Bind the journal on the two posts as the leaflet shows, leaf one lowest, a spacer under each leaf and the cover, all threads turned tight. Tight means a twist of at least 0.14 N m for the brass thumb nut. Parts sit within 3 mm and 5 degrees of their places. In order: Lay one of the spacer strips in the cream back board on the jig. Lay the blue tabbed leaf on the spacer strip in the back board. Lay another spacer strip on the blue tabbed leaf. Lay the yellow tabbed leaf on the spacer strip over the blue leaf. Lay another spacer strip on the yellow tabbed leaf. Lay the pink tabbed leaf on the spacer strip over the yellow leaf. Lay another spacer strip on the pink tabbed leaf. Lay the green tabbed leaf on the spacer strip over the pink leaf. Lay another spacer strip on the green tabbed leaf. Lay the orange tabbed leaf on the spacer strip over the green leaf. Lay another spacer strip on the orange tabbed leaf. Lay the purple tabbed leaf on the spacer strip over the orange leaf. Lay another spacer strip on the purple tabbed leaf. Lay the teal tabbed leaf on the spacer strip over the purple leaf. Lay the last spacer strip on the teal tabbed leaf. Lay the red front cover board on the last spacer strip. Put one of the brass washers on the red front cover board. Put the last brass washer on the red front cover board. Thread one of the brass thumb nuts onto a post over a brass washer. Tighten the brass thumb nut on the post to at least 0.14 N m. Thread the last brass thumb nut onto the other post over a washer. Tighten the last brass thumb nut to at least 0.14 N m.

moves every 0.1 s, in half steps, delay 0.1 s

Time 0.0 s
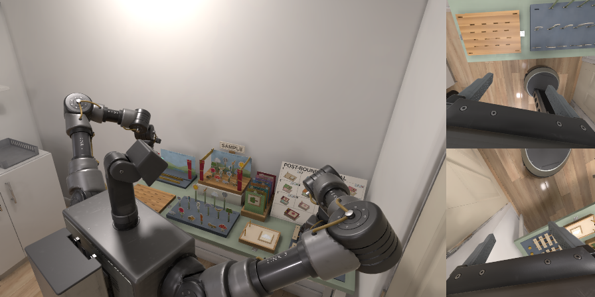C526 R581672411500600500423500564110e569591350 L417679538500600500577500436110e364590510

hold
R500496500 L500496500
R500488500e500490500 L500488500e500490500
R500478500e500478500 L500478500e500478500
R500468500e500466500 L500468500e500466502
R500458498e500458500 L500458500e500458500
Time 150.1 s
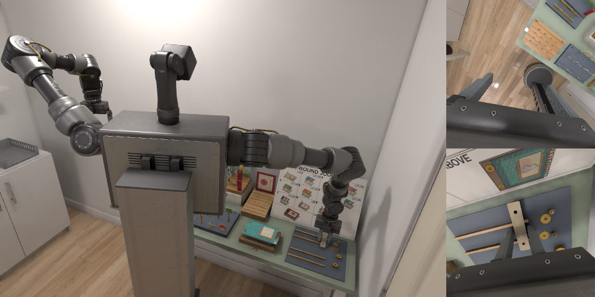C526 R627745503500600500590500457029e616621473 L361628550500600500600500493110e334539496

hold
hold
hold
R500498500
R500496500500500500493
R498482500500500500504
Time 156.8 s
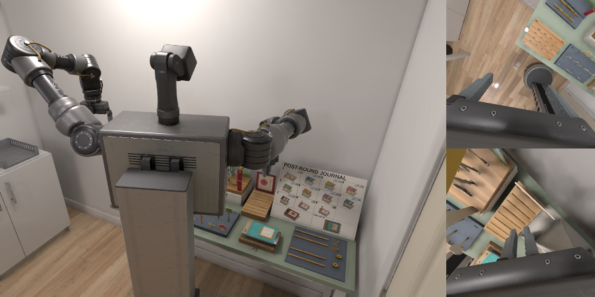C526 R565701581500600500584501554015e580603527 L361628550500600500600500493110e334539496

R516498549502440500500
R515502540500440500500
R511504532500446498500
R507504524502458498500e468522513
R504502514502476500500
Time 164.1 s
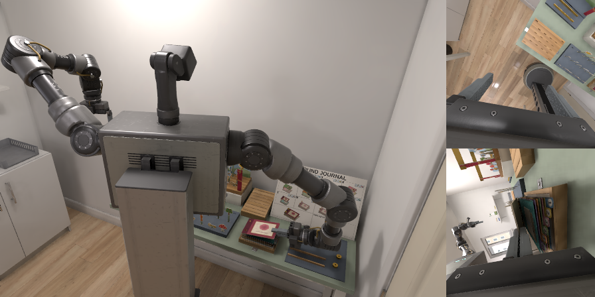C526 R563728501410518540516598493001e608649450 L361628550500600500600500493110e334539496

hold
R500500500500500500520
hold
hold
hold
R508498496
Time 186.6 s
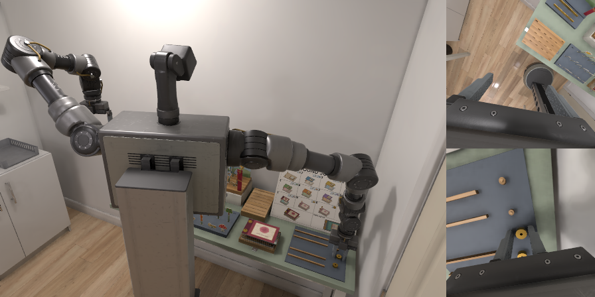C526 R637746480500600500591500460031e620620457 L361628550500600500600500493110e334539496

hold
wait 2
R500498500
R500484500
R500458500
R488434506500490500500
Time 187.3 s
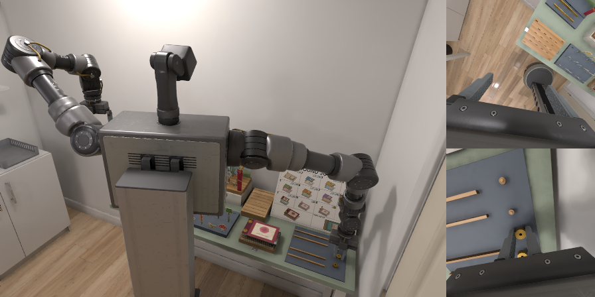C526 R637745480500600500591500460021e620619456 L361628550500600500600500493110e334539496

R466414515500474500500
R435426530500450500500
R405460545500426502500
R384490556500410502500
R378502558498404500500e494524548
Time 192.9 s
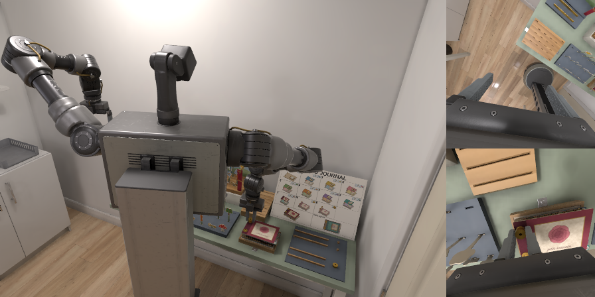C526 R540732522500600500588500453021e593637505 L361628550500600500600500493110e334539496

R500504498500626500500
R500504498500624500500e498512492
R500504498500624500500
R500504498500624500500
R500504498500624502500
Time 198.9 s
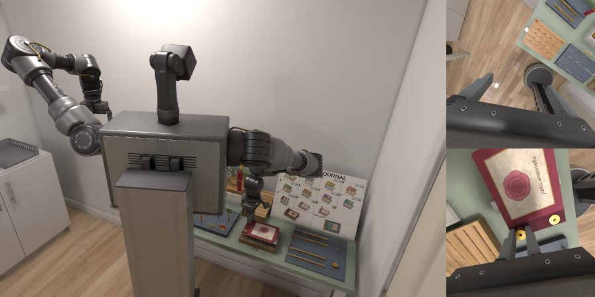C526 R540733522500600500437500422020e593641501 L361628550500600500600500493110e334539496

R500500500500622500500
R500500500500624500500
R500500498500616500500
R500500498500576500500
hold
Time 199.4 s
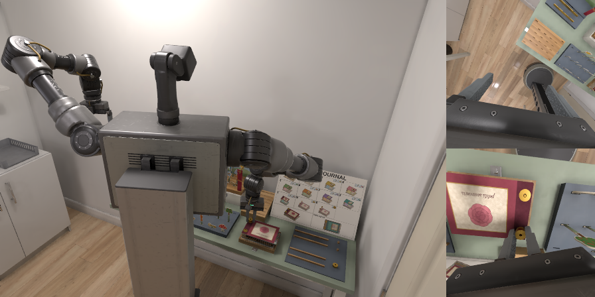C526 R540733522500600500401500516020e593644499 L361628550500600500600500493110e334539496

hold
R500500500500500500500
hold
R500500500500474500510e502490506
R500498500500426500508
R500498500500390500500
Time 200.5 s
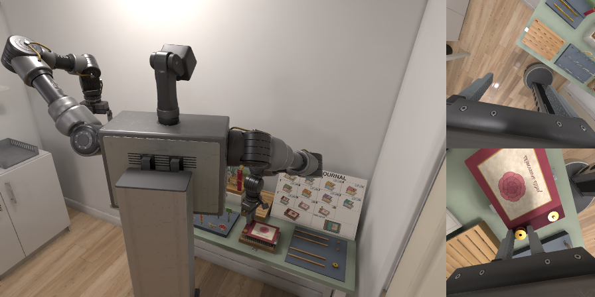C526 R540733522500600500447500415028e593641502 L361628550500600500600500493110e334539496

R500500498500376500500
R500500500500376500500e500484514
R500500500500376500500
R500500500500374500500
R500500500500376500500
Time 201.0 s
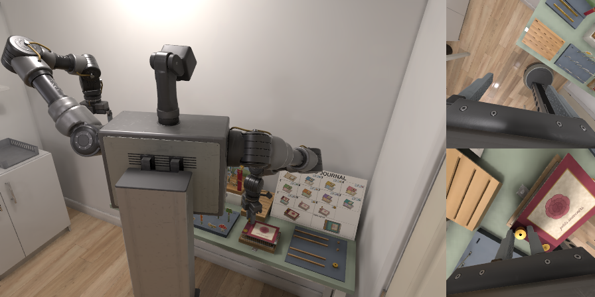C526 R540733522500600500554500416028e593637505 L361628550500600500600500493110e334539496

R500500500500378500500
R500500500500376500500e498482514
R500498500500376500500
R500498500500376500500
R500500500500376500500
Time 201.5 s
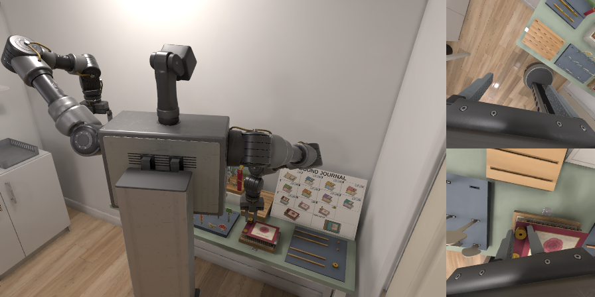C526 R540733522500600500599500511028e592633508 L361628550500600500600500493110e334539496

R500500500500376500500
R500500500500376500500e495482516
R500500500500376500500
R500500500500376500500
R500500500498376500500
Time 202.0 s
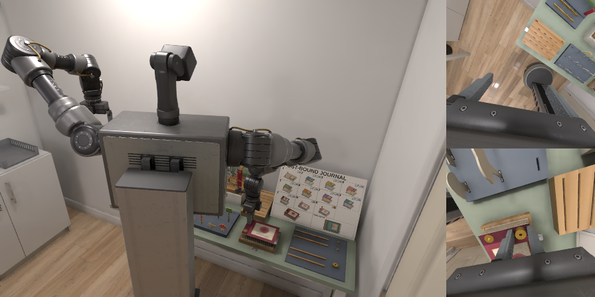C526 R540733522500600500533499594028e591630511 L361628550500600500600500493110e334539496

R500498500498376500500
R500498500500430500484
R500500498500524500500e504498498
R502500498500596500500
R502500500500622500500
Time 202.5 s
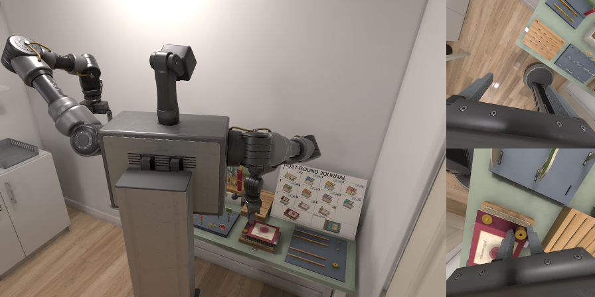C526 R540733522500600500490500599021e590628513 L361628550500600500600500493110e334539496

R500500500500624500500
R502500500500624500500e504512488
R500500498500624500500
R500500498500624500500
R500500498500624500500
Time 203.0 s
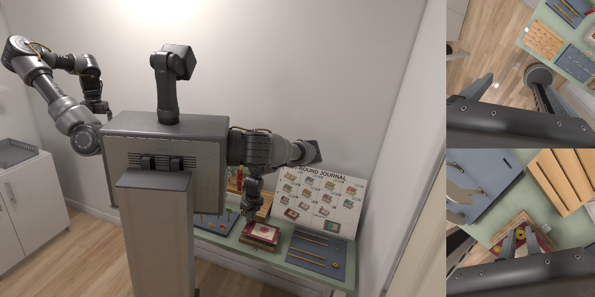C526 R540733522500600500585500553021e592631510 L361628550500600500600500493110e334539496

R500500500500626500500
R500500500500624500500e502512492
R500500500500624500500
R500500500500624500500
R500500500500626500500
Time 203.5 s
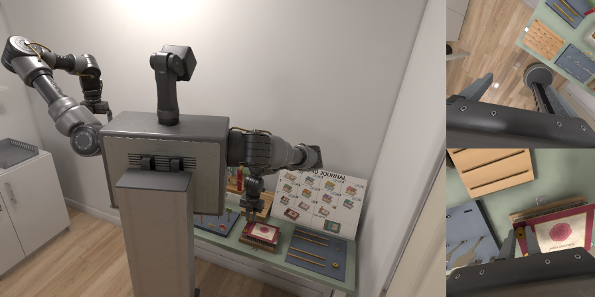C526 R540733522500600500585500447021e593635506 L361628550500600500600500493110e334539496

R500500498500626500500
R500500498500624500500e500510492
R500500500500624500500
R500500500500624500500
R500500500500624500500
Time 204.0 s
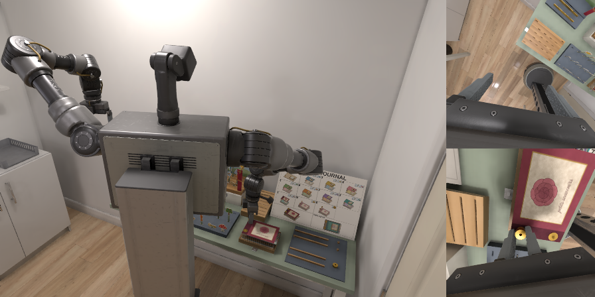C526 R541733522500600500489500401021e593638503 L361628550500600500600500493110e334539496

R500500500500624500500
R500500500500626500500e498510492
R500500500500624500500
R500500500500622500500
R500500498500622500500
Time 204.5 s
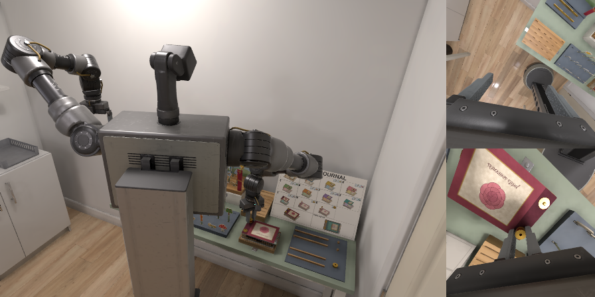C526 R540733522500600500406500467021e593642501 L361628550500600500600500493110e334539496

R500500498500596500500
R500500498500550500500
hold
hold
hold
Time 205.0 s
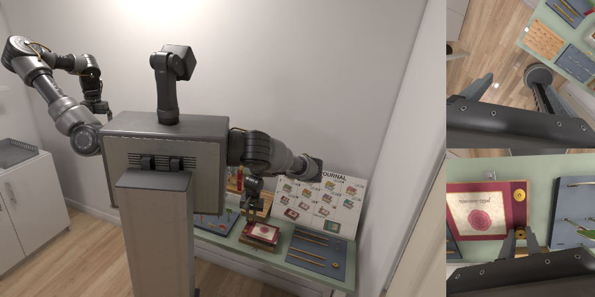C526 R540733522500600500402500521020e593644499 L361628550500600500600500493110e334539496

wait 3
R502500498
hold
hold
R502500500500450500510e502488508
R502500500500402500508
R500498500500378500500
R500498500500376500500
R500500500500376500500
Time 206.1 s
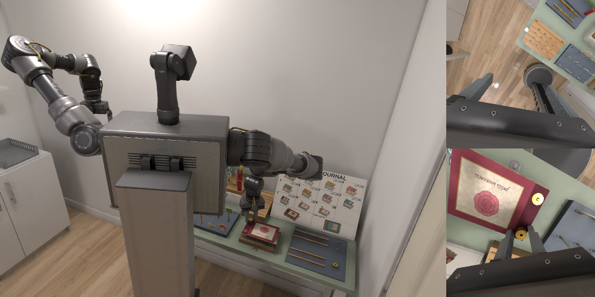C526 R541733521500600500406500466028e593642500 L361628550500600500600500493110e334539496

R500500500500376500500e502484512
R500500500500376500500
R500498500500376500500
R500500498500376500500
R498500500500376500500
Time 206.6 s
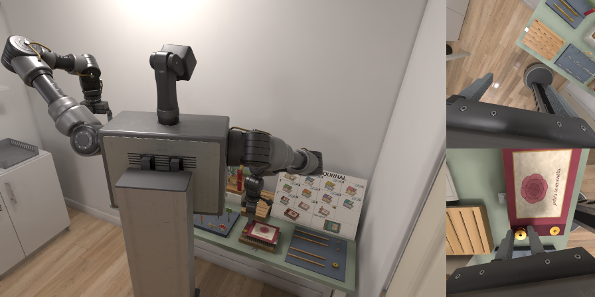C526 R541733521500600500489500401028e593639503 L361628550500600500600500493110e334539496

R500500500500376500500e495484516
R500500502500376500500
R500498502500376500500
R500500500500376500500
R500500498500376500500
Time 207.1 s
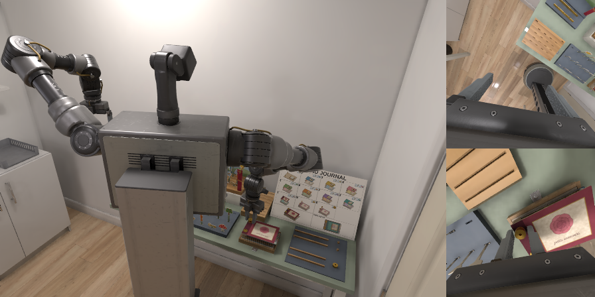C526 R540733522500600500585500447028e593635506 L361628550500600500600500493110e334539496

R502500498500376500500e498482514
R500498500500376500500
R500500500500376500500
R500500500500376500500
R500500500500376500500
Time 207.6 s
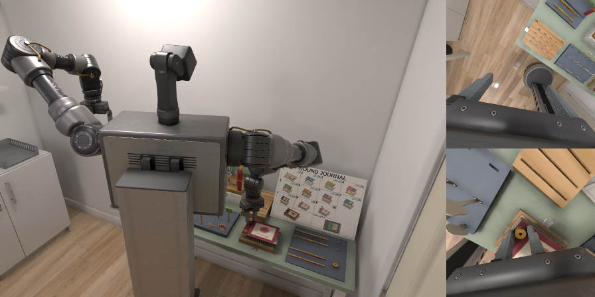C526 R541733521500600500585500553028e592632509 L361628550500600500600500493110e334539496

R500500500500376500500e493482516
R500500500500376500500
R500498500500376500500
R500498500498392500484
R500500500498474500500
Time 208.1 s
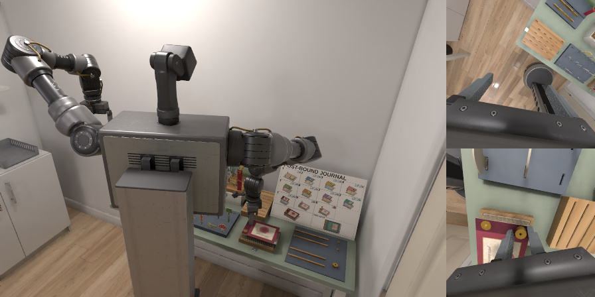C526 R541733522500600500490500599028e591628512 L361628550500600500600500493110e334539496

R500500500500566500500
R500500498500616500500e506512488
R500500498500624500500
R500500498500624500500
R500500498500624500490
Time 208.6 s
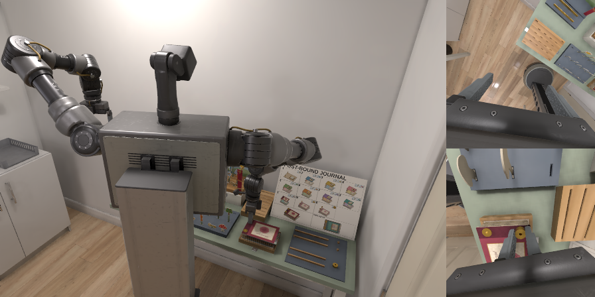C526 R541733522500600500534500594020e591629511 L361628550500600500600500493110e334539496

R500500500500626500500
R500500500500626500500e502512490
R500500500500624500500
R502500500500622500500
R502500500500624500500
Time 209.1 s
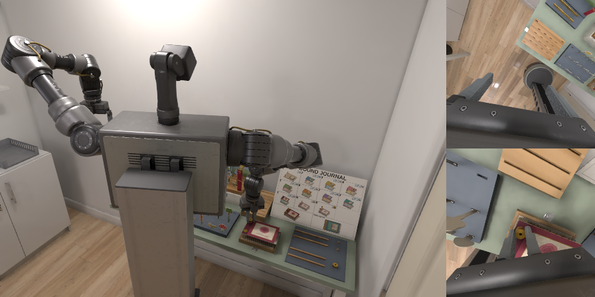C526 R540733522500600500599500511020e593633508 L361628550500600500600500493110e334539496

R502500498500624500500e500512490
R502500498500624500500
R502500498500626500500
R502500498500626498500
R502500498500624498500
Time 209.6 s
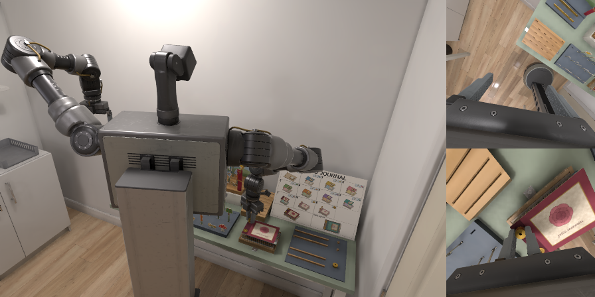C526 R540733522499600500553500415020e593637504 L361628550500600500600500493110e334539496

R502500498500622500500e500510492
R502502498500624500500
R502502498500624500500
R502500498500624500500
R502500498500624500500e500510492
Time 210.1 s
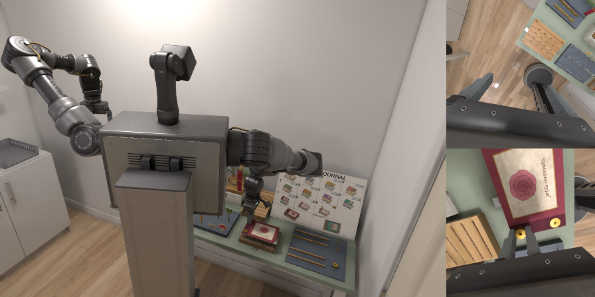C526 R540733522500600500447500415020e593641501 L361628550500600500600500493110e334539496

R502500498500624500500
R502500498500624500500
R502500498500616500500
R502500498500574500500
R502500498500530500500
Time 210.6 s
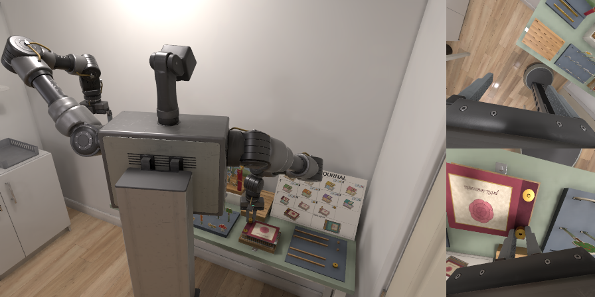C526 R540733522500600500400500508020e593644499 L361628550500600500600500493110e334539496

hold
hold
R502500498500450500510
R502500498500400500509e502484512
R502500498500376500500
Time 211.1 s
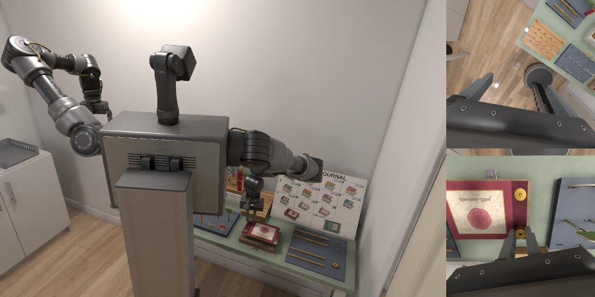C526 R540733522500600500400500510020e593644499 L361628550500600500600500493110e334539496

R500498500500374500500
R498500500500374500500
R498500500500376500500
R498500500500376500500e498484514
R500498500500376500500
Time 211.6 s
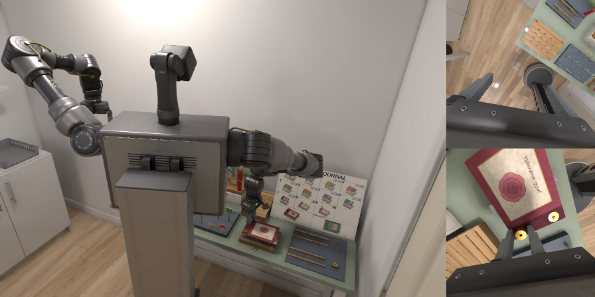C526 R541733521500600500448500415029e594641501 L361628550500600500600500493110e334539496

R500500500500374500500
R500500500500376500500
R500500500500376500500
R500500500500376500500e498484514
R500500500500376500500
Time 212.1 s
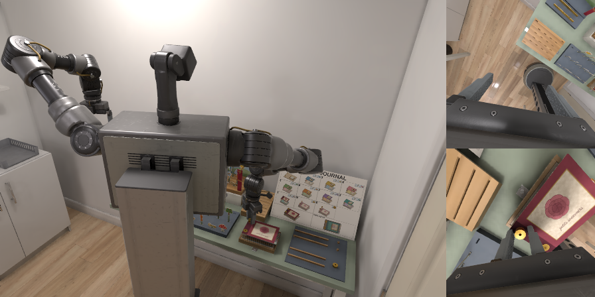C526 R541733522500600500554500416029e593637504 L361628550500600500600500493110e334539496

R500498500500376500500
R500498498500378500500
R500500498500376500500e498486512
R500500500500376500500
R500500500500376500500
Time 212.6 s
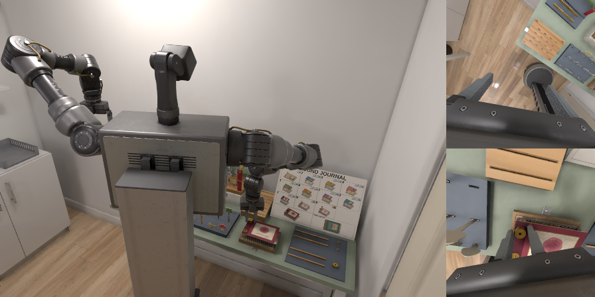C526 R541733521500600500599500511029e592634508 L361628550500600500600500493110e334539496

R500500500500376502500e498480514
R500500500500376500500
R500498502500376500500
R500500500500376500500
R500500498500376500500
